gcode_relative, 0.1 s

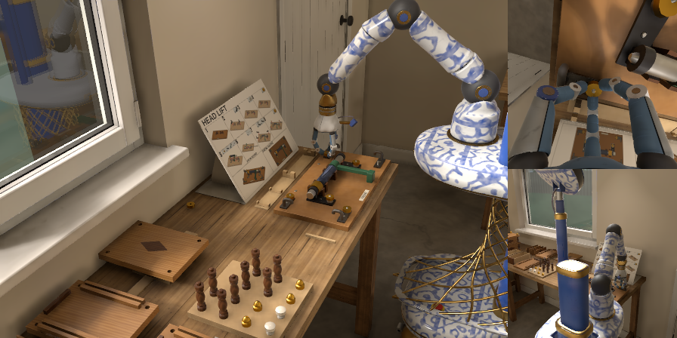R 521 121 39, 0 0 -100, 21 98 0, 18, tips 0 -17 145, 19 9 145, -12 8 145. Base. Camera -78 1719 893, 43 -77 -47, -88 -47 -5

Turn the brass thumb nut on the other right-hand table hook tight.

G91 G1 X0.0 Y0.0 Z0.0 A0.5 B-0.1 C-4.7 S3.6
